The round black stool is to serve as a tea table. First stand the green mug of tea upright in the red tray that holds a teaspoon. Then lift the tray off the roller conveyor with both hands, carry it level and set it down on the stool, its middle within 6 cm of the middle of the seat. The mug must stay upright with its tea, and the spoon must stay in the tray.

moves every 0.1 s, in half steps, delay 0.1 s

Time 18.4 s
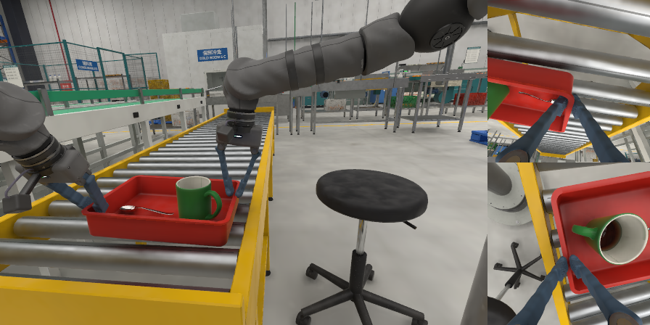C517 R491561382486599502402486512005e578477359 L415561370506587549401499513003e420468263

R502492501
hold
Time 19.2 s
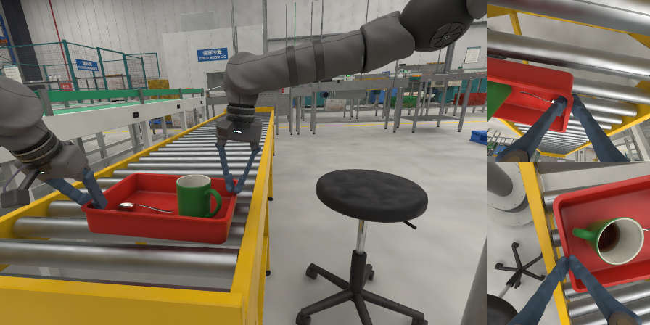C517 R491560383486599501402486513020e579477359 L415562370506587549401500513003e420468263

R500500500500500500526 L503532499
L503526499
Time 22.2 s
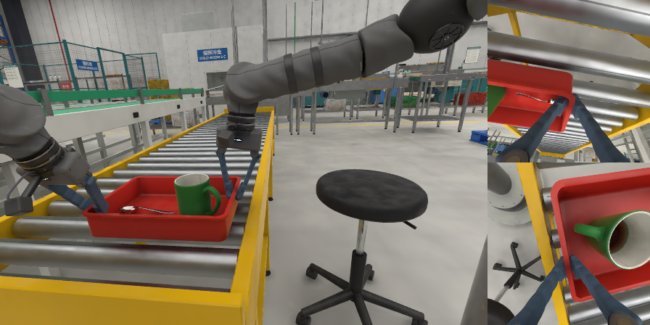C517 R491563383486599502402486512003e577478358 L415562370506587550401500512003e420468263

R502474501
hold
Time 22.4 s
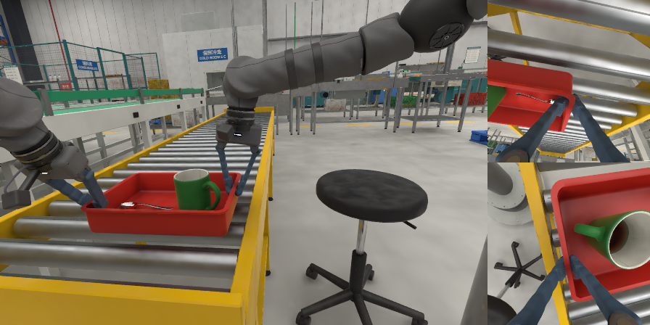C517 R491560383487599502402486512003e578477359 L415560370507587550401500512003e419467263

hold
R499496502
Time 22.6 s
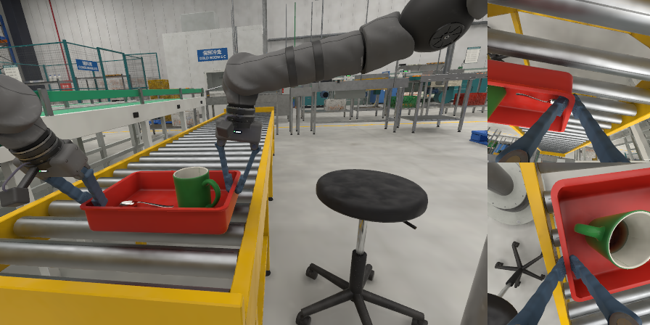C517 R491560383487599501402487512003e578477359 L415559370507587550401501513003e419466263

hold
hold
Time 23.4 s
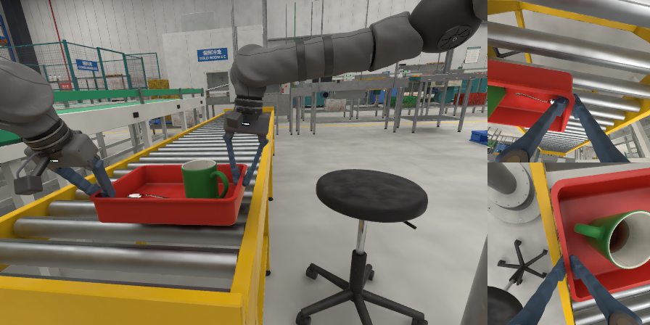C517 R499555386486599502402486512003e588478364 L423554373506587550401500512003e419467263

R633486551e631504531 L632488548
R639492552e633500525 L639492552
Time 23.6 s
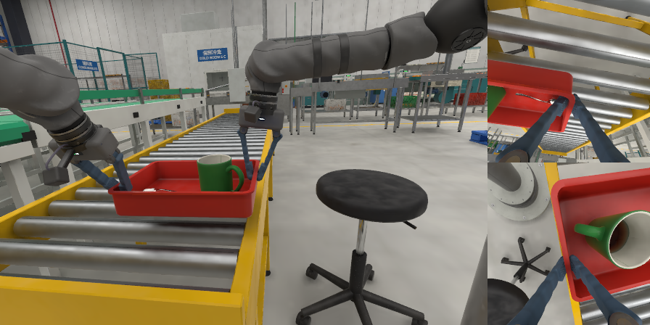C517 R509554390487599502402486512003e598478366 L434553377506587549401500512003e422471265

R642496554e633496517 L641496551
R643498552e629492511 L642496554
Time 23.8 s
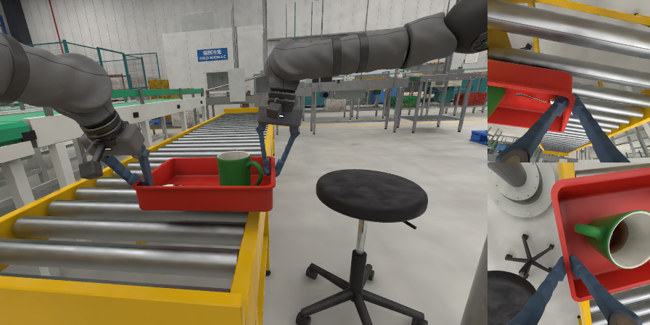C517 R521554394486599502402486512003e608478368 L445553381506587549401500512003e426477269

R643498552e627488505 L643498552
R643498552e621484501 L642498554
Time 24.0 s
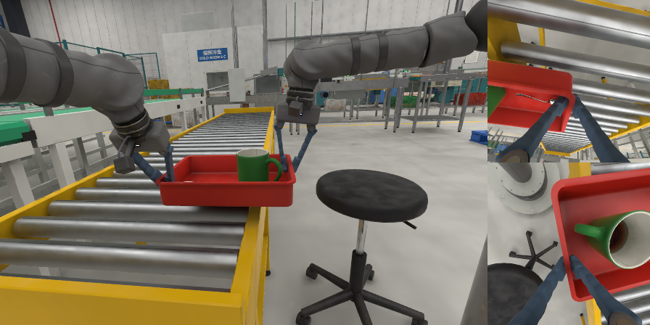C517 R532554398486599502402486512003e619477369 L456553385506587549401500512003e432482273

R642498554 L643498552
R642496554 L641498553
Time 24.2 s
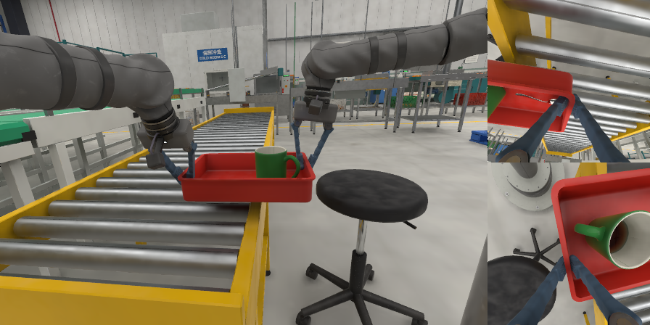C517 R544554402487599502402486512003e628476369 L468553390506587549401500512003e438488278

R643496552 L641498551
R643496552 L641498551
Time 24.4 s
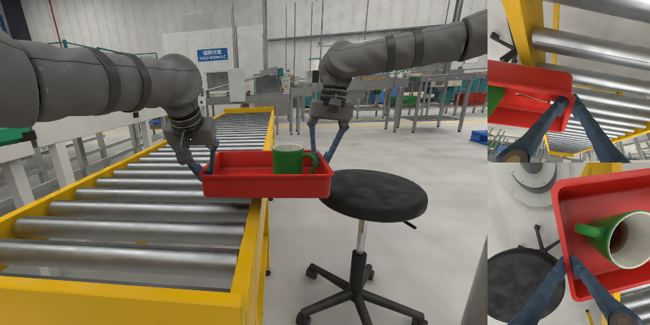C517 R555554407486599502402486512003e637474368 L479553394506587549401500512003e445492284

R641498551500502500500 L641498551
R642498554 L641496553
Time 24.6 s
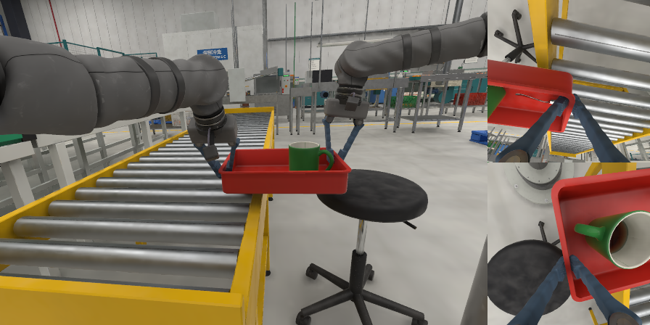C517 R566554411486599502402486512003e644472366 L490553398506587549401500513003e453496289

R642498554 L641496553
R642496554 L641496551
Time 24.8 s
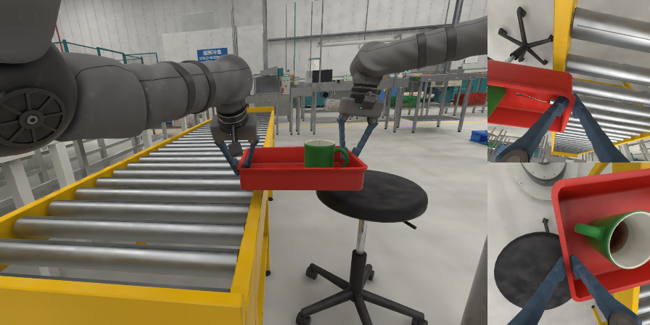C517 R578554415486599502402486512003e651470365 L502553403506587549401500513003e461499295

R641496551 L641498551
R641496551 L641498551
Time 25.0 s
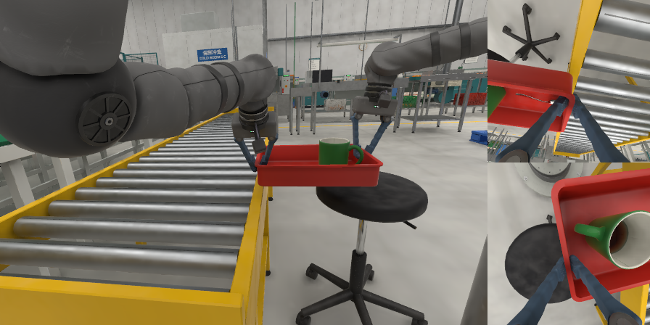C517 R589554419486599502402486512003e657467363 L513553407506587549401500513003e470500301

R641498551 L641498551
R641498551 L641498551502504501500
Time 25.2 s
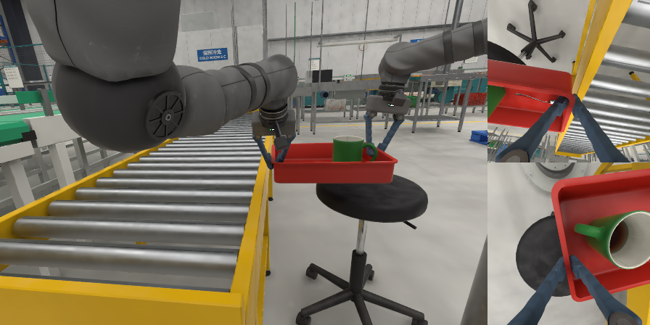C517 R600554423486599501402486512003e661465361 L524553411506587549401500513003e479500306

R641502551500504500500 L641502551
R639506551 L639508551
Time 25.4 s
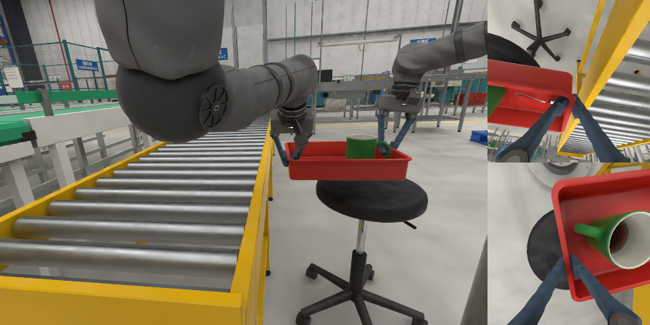C517 R612554427486599501402486512003e664464360 L536553415507587549401500513003e488499312

R630520548 L628520547e598466567
R614534543 L613536540e588462561
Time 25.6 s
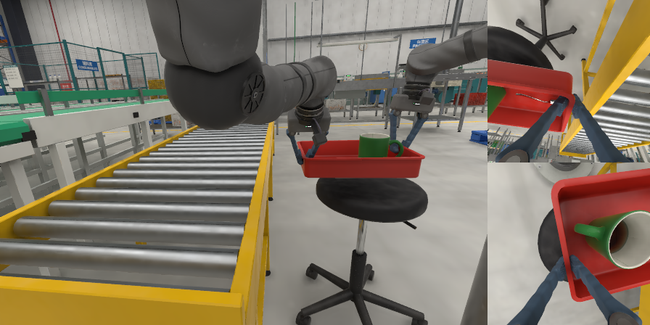C517 R623555432486599501402486513003e666463360 L547555419507587549401500513003e497497317

R588554532 L586554532
R564566524 L564568523e553464546
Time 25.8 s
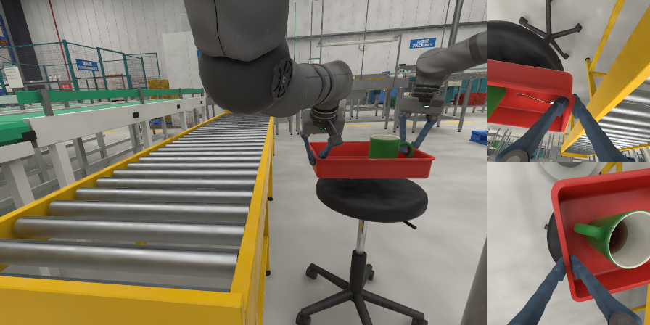C517 R631559435486599501402486513003e665464360 L555558423507587550401500513003e504494322

R541570515 L542572513e535466541
R526564510 L525566508e525470533
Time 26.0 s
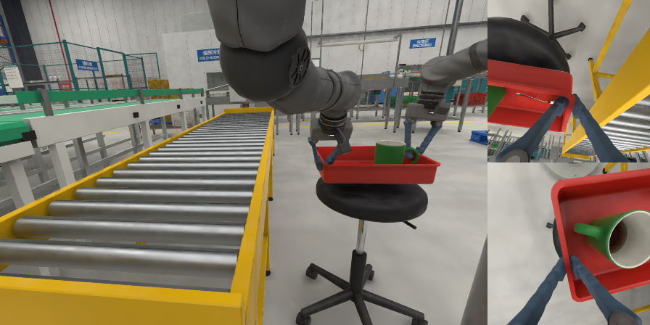C517 R635565436486599501402486513003e661466361 L559564424507587550401500513003e507491325

R513550504 L512552502e517478524
R506534502 L504536499e509484518
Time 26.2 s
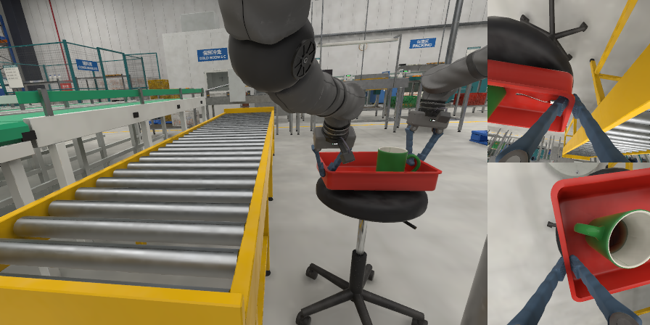C517 R637570437486599501402486513003e658468362 L561569425507586550401500514003e509489328

R502518501 L501522498
hold
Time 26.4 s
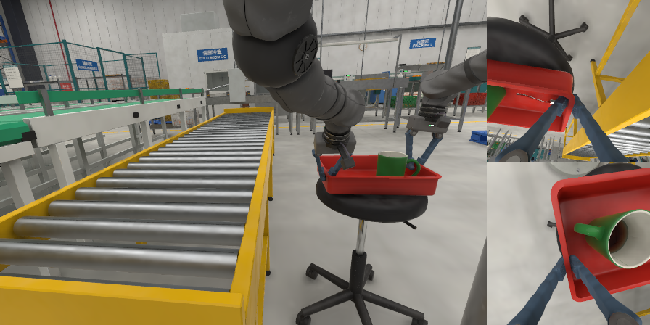C517 R637572437486599502402486513003e656469362 L561571425507586550401500514003e510488329

hold
hold
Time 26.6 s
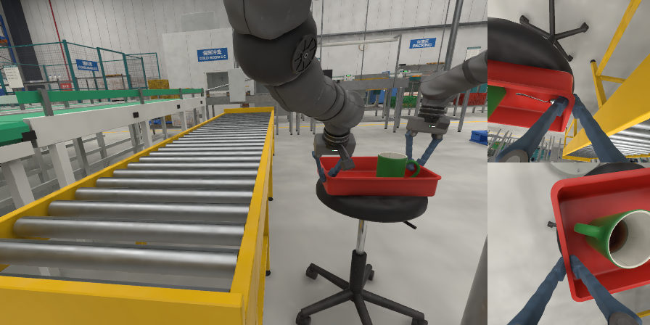C517 R637572437487599501402487513003e656469363 L561572425507587550401500514003e510488329

hold
R500502500502500501540 L498502499500500500540
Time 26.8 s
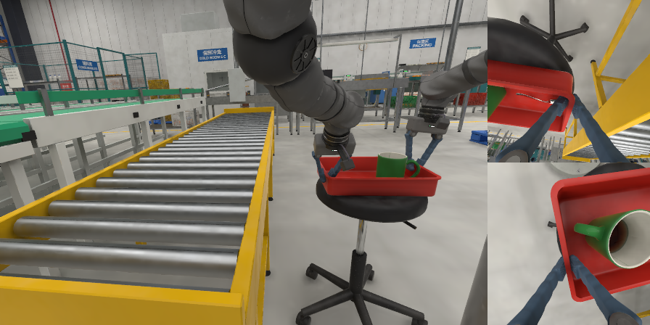C517 R637572437487599501402487513003e655469363 L561572425507587549401500514003e510488329

hold
hold
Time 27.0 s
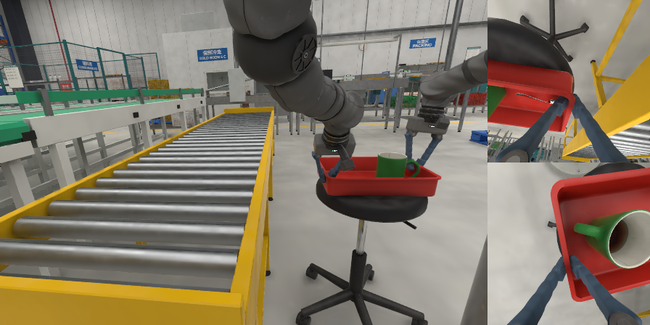C517 R637572437486599501402486513003e655469363 L561572425507587549401501513003e510487329

hold
R500502500
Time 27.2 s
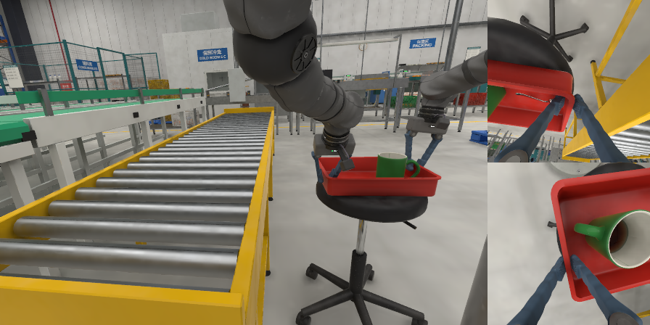C517 R637572437486599501402486513032e655469363 L561572425507587549401500514043e510488329

hold
hold
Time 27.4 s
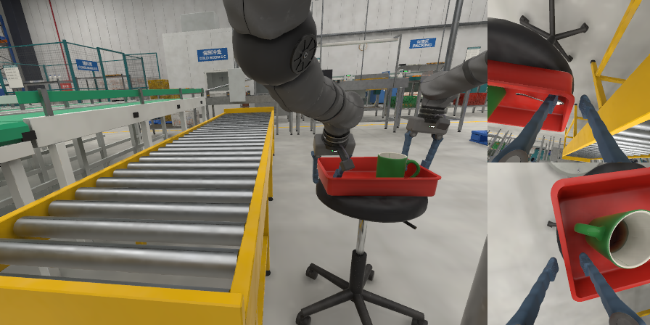C517 R637573437486599502402486513046e656469362 L561572425507587549401500514046e510488329

hold
R502492501 L499492496
R504474501 L500478487
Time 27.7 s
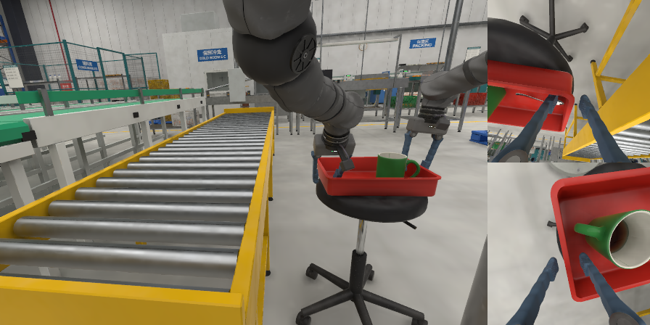C517 R637573437486599502402486513046e656469362 L561572425507587550401500514046e509488329

R506444500 L498452474
R511410499 L495420463
